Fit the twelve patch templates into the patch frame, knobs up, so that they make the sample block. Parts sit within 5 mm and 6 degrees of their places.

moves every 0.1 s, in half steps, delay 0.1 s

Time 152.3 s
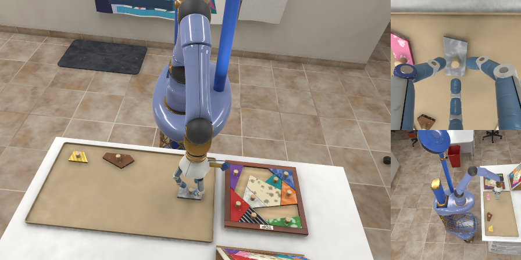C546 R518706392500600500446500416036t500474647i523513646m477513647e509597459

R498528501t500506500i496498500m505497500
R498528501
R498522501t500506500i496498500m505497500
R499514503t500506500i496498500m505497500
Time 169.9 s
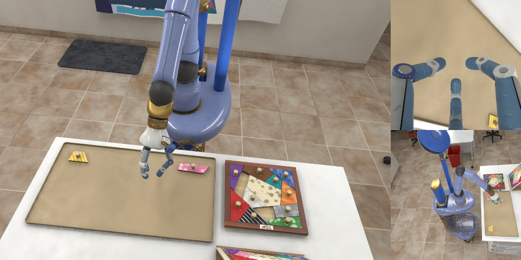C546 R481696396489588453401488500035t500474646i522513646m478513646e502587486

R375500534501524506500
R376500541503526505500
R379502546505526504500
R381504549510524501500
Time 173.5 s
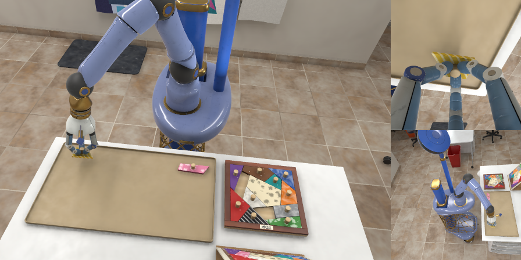C546 R424703419487598487404491526008t500486646i510505646m490505646e484595470

R615482455477432538500
R620492452489430529500
R620496452502430520500
R618500453508430514500
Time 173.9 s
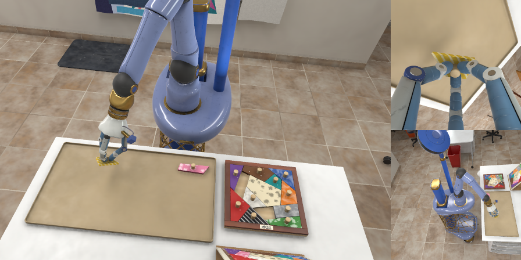C546 R447698409475589462407466482008t500486646i510505646m490505646e496588484

R621500454509430513500
R622500456509428516500
R623500458507428517500
R624500459502430517500
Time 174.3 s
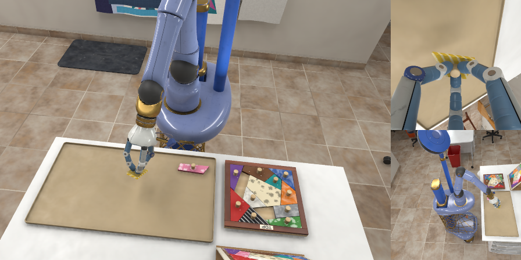C546 R477698399487589456440458432008t500486646i510505646m490505646e500588485

R622498460498430517500
R623498462498430517500
R626500463499430519500
R627500465497430520500
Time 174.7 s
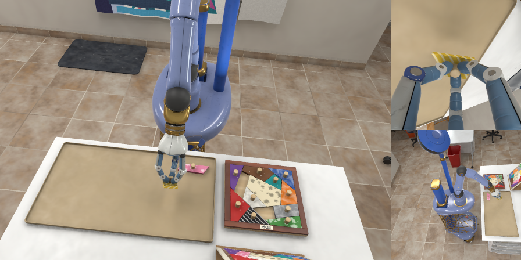C546 R500698392497588452482452414008t500486646i510505646m490505646e503588483

R626500467494430519500
R625500470495430521500
R625500470495432521500
R625502470498432522500
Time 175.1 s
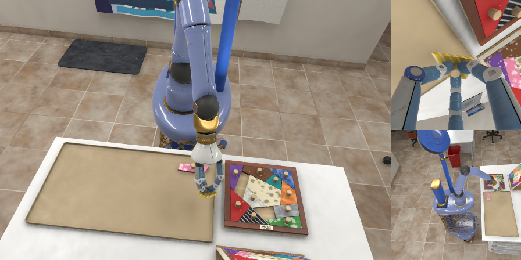C546 R528698385509587451535451420008t500486646i510505646m490505646e506590476

R626504472502432524500
R626508472515430528500
R624512473529430532500
R607514475537440530500
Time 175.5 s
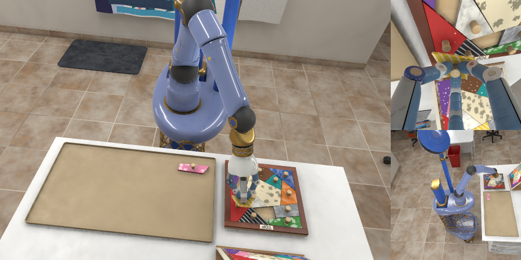C546 R560699380515593466583469453008t500486646i510505646m490505646e511596462

R591518482539452529500
R561518487536466524500
R535520492527480517500
R514526497514492508500i486491491m514491491
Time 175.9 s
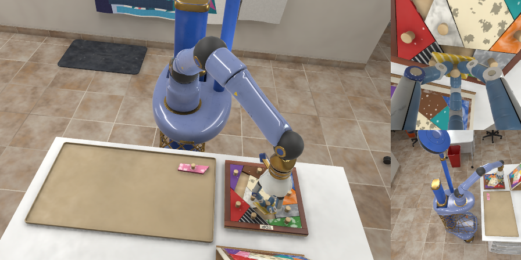C546 R577703377502600496598497479008t500486646i510505646m490505646e522615440

R502528499504498503500
R498518501
hold
R500500500
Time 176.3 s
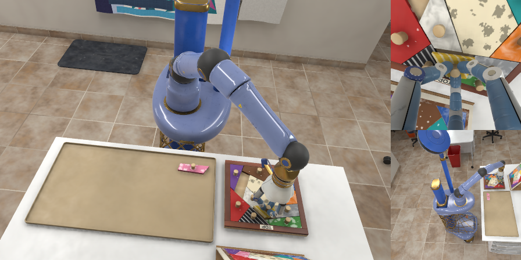C546 R577708377500600500598500482008t500486646i510505646m490505646e525621436

hold
hold
R500500500500504500500
R502502499501506497500
R502506499
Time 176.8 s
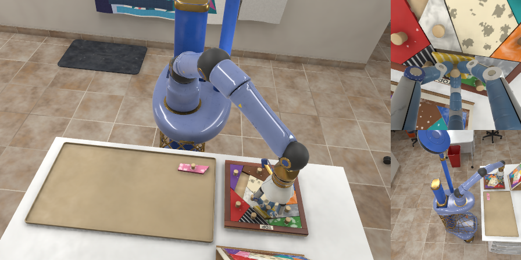C546 R578708377500600500598500480008t500486646i510505646m490505646e526621436

R500508500
R498510501
R500510500
R500508500
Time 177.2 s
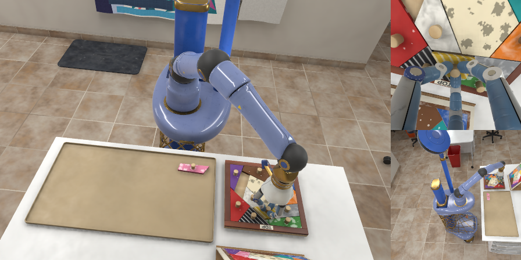C546 R578709377501600500598499479008t500486646i510505646m490505646e525622435

R501506502
R500506500e496506493
R500506500
hold
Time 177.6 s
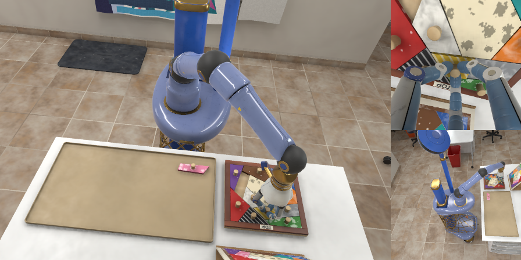C546 R578711377501600500598499479008t500486646i510505646m490505646e525623435

hold
Rt500506497i493496496m507495496
R500498500t500500499i499500500m501500500
Rt500499500i501500500m499500500
R500496500t500499500i501501500m499501500
Rt500498500i502501500m498501500
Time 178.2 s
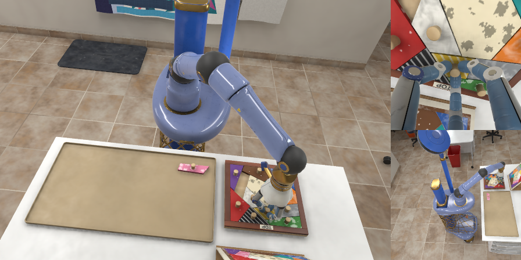C546 R578712377501600500598499479011t500484646i511506646m489506647e525623434

R500492500t500498500i502501500m498501500
R500478500t500491500i508505500m491505500
R496462502t500490500i509506500m490506500
R487456509490502494500t500492500
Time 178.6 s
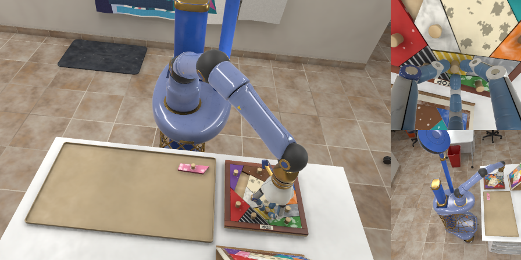C546 R578708377501600500598499479022t500479646i516508646m484509646e525622435

R474458519477504487500t500497500
R450460539464508481500
R430466555460514476500i501501500
R406474570460518476500
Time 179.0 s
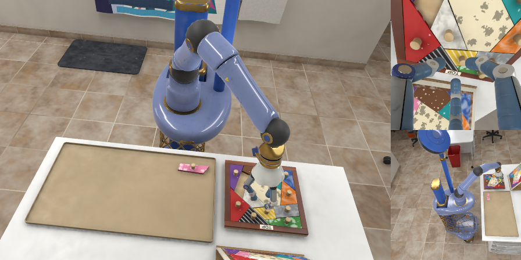C546 R570699382512597480596483476035t500474646i522512646m478512647e516607447

R393484579463520479500
R389494581481520490500
R390502578502522499500
R392512573523522508500
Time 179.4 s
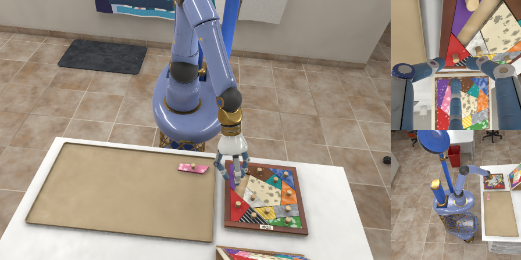C546 R550696396519589457589466469036t500474646i522513646m478513647e507590477

R395518571539522513500
R407532563549520514500
R420544550549516514500
R443542533542510511500
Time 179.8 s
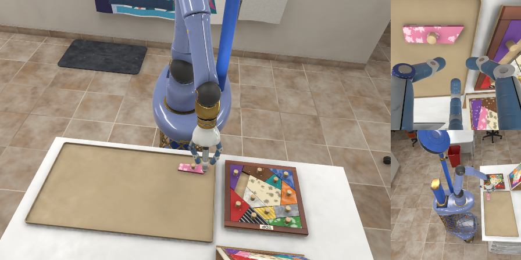C546 R525701412505598480583485447036t500474646i522513646m478513647e505587486

R466530521533506507500
R483516511521504505500
hold
R501502502
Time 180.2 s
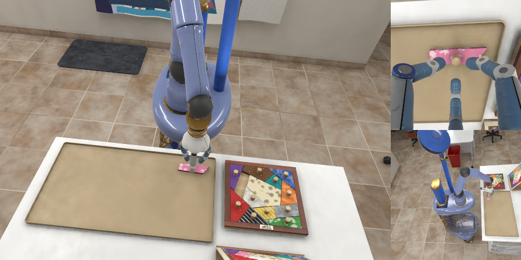C546 R518707417500600500581500441036t500474646i522513646m478513647e501590476

hold
R502502499t500502500i498499500m502499500
R502510504t500504500i496498500m504498500
R501520506m504498500
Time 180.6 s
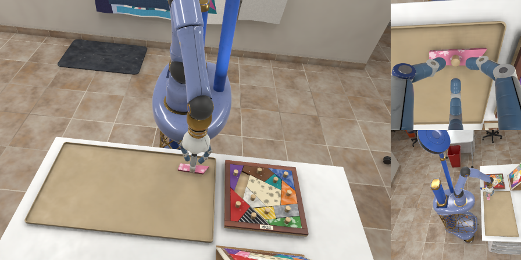C546 R519707417500600500581500441034t500475646i522513646m478512647e501590475

R501524506t500504500i496498500m504498500
R500522504t500504500i496497500m504498500
R499514503t500504500i496497500m504498500
R500508500t500504500i496497500m504498500
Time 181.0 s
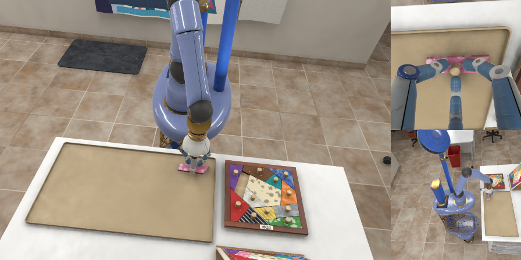C546 R519712418500600500581500441024t500480646i517510647m483510647e500591472

R500504500t500504500i496498500m504497500
R500504500t500504500i496498500m504497500
Rt500504501i496498500m505497500
Rt500504501i496497500m505498500
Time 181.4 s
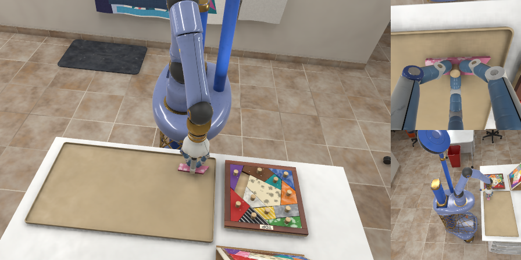C546 R519713418500600500581500441015t500484646i513508647m487507647e500592471

Rt500500499i499499499m502499499
Rt500505497i493496496m507496496
R500498500t500510494i487493492m513492491
R500480500t500513493i484492490m516491490
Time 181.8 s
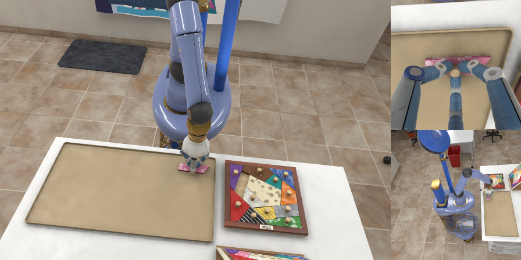C546 R519713418500600500581500441011t500485646i511506646m489506647e500592471

R500462500t500512494i485492491
R504456495490508499500i486492491m514492491
R509458488482520496500
R522464479480536493500
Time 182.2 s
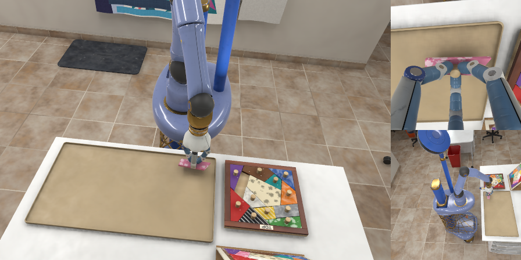C546 R519706417501600495578496438009t500487646i510506646m490506646e502589478

R533470468480552488500
R544478460481566483500
R552486458483574477500
R560490460486578471500
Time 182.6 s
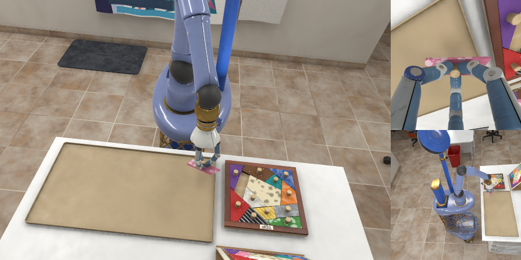C546 R528700410505598480545480413009t500487646i510506646m490506646e504588483

R564492467489580467500
R568492474493580467500
R572496481501578468500
R574504489515578473500
